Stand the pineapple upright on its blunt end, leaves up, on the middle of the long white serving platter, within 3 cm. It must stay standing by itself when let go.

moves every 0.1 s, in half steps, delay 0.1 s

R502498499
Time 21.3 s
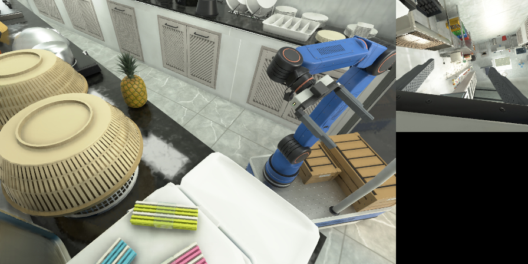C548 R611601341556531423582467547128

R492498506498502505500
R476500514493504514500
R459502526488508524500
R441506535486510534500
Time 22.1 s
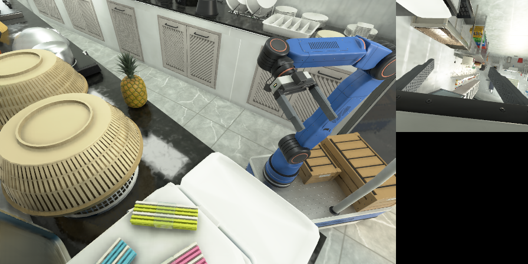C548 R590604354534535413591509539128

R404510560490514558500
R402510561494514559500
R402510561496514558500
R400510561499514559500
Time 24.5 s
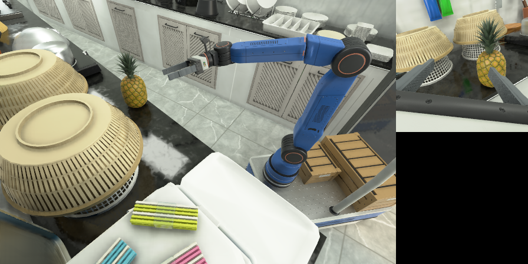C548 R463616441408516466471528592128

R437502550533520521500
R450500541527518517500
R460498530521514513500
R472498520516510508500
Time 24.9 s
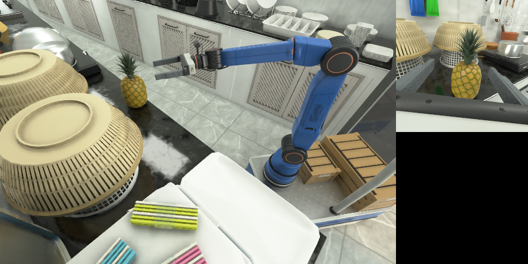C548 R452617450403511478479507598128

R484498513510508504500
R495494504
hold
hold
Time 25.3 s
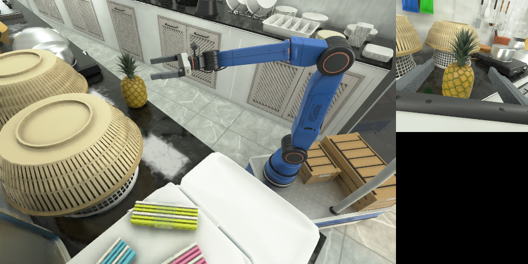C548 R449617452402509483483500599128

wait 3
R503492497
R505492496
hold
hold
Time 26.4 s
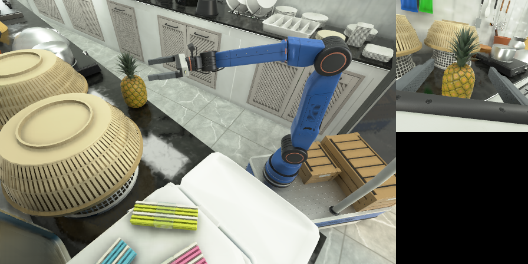C548 R445618451402509483483500599128

R431516485
R427508485
R426504483
R428504484
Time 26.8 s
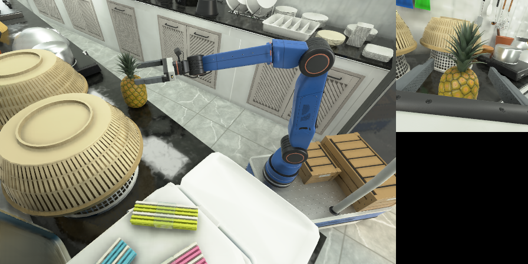C548 R429622448402509483483500599128

R441500488
R452500488
R464496491
R474498496
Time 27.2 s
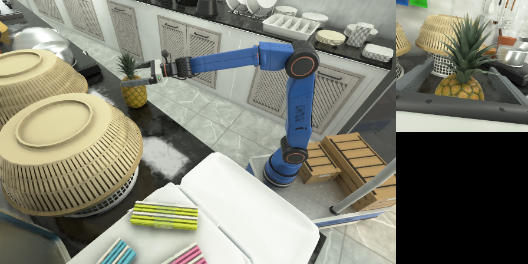C548 R416623445402509483483500599128

R490494498
hold
hold
hold
R501496497500500500460
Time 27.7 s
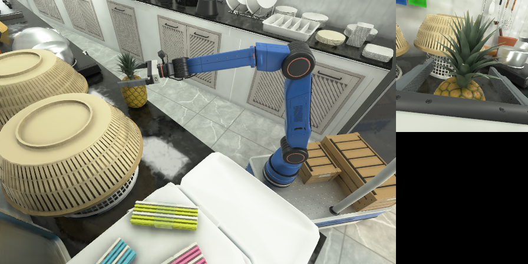C548 R414623445402508483483500599128

R501496497500500500460
R502496499500500500460
hold
hold
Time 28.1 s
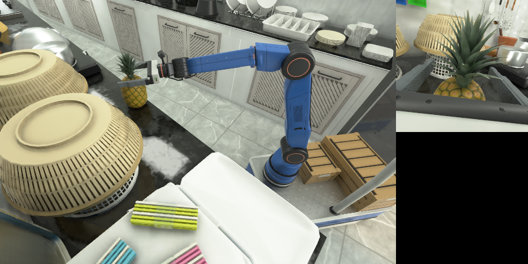C548 R414623445402509483483500599126

R503494497500500500460
R503494497500500500476
hold
R502496499
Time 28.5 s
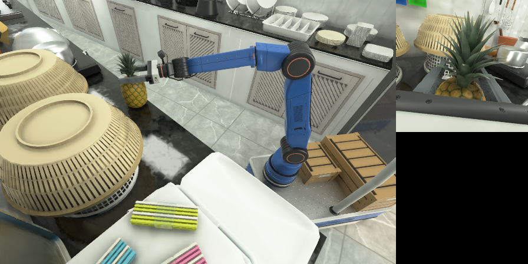C548 R414623445402509483483500599063

hold
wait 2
R501496497501500502492
R499496498
hold
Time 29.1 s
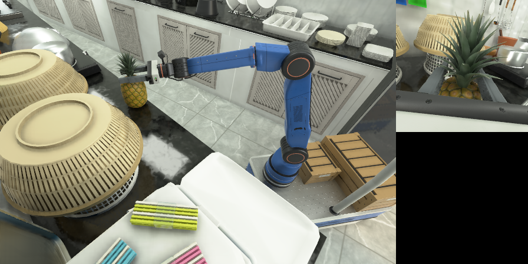C548 R413624445402508483483500599063

hold
hold
R504494498500498500492
hold
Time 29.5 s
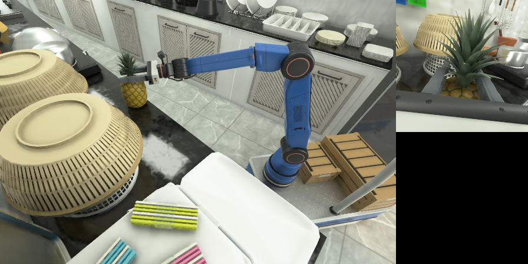C548 R413624445402508483483499599055

hold
hold
R503490497497500499492
hold
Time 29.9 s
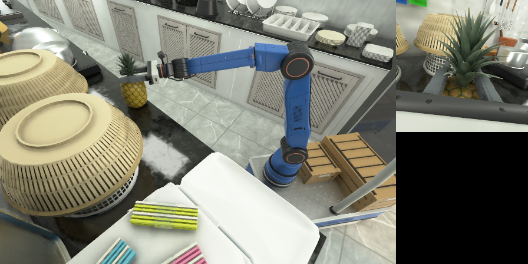C548 R413624445402508483483499598053

R505488496497500499492
R507474495
R511458489500500500500
R521442478500498500492
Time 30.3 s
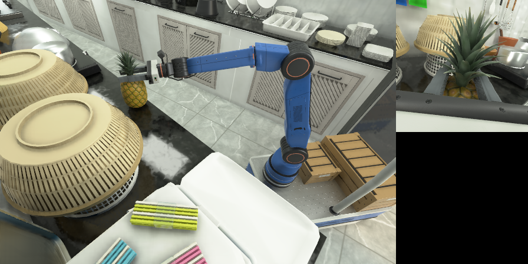C548 R413622445402508483483500598051

R534434466499496498500
R554436447501494497500
R568452428502492499500
R575470421500490500500
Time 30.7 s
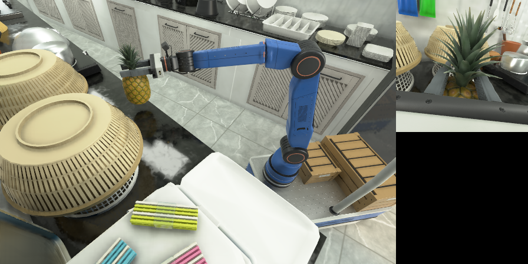C548 R422611436403508479479500598051

R576484418502488499500
R578490417502488499500
R580492417501488497500
R580492417501488497500
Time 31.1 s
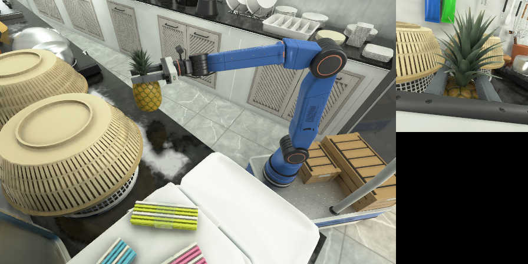C548 R438609419404508472472500596051

R578492417502486499500
R578492417502486499500
R577492416502486499500
R579492413502486499500
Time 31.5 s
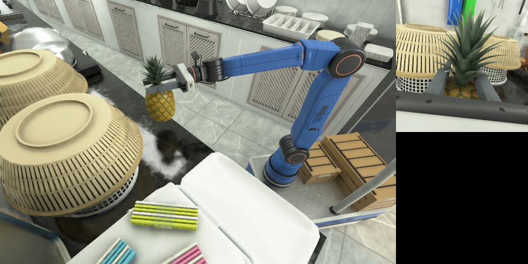C548 R456608400408508463463500593051

R577494414502484499500
R577492414502484499500
R577494414502482499500
R576494412502482499500
